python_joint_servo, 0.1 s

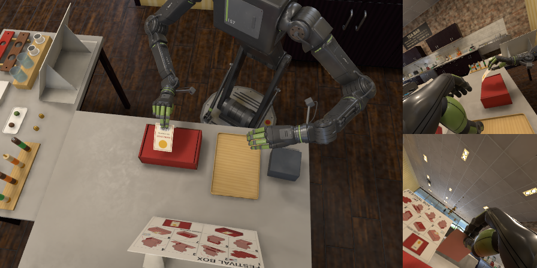R joints 34 36 -67 95 -91 -33 134, 564 -43 963, 81 46 -37, 31 21 93, 0, tips 15 42 123, 23 53 125, 6 53 124, -10 43 56, -22 42 51. L joints 3 63 9 106 115 -62 -36, 428 300 1044, 12 -51 -85, -65 61 -46, 67, tips 15 -6 124, 21 -88 126, 4 -88 125, -12 -88 122, -28 -90 109. Torso joints 459. Base. Camera 896 429 2011, -33 -28 -90, -59 81 -4
right.servo_j([0.599, 0.623, -1.161, 1.655, -1.592, -0.583, 2.343])
right.gripper.move(0.000)
right.move_thumb(0.015, 0.042, 0.123)
right.move_index(0.023, 0.053, 0.125)
right.move_middle(0.006, 0.053, 0.124)
right.move_ring(-0.010, 0.043, 0.056)
right.move_little(-0.022, 0.042, 0.051)
left.servo_j([0.052, 1.095, 0.162, 1.845, 2.013, -1.089, -0.626])
left.gripper.move(0.067)
left.move_thumb(0.015, -0.006, 0.124)
left.move_index(0.021, -0.088, 0.126)
left.move_middle(0.004, -0.088, 0.125)
left.move_ring(-0.012, -0.088, 0.122)
left.move_little(-0.028, -0.090, 0.109)
torso.move(0.459)
base.move(0.000, 0.000, 0.000)

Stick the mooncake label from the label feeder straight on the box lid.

right.servo_j([0.599, 0.619, -1.159, 1.645, -1.590, -0.586, 2.341])
right.move_thumb(0.015, 0.049, 0.121)
right.move_index(0.023, 0.050, 0.123)
right.move_middle(0.006, 0.050, 0.123)
left.servo_j([0.070, 1.093, 0.144, 1.837, 2.009, -1.087, -0.624])
left.gripper.move(0.068)
left.move_thumb(0.015, -0.005, 0.124)
left.move_index(0.021, -0.087, 0.126)
left.move_middle(0.004, -0.087, 0.125)
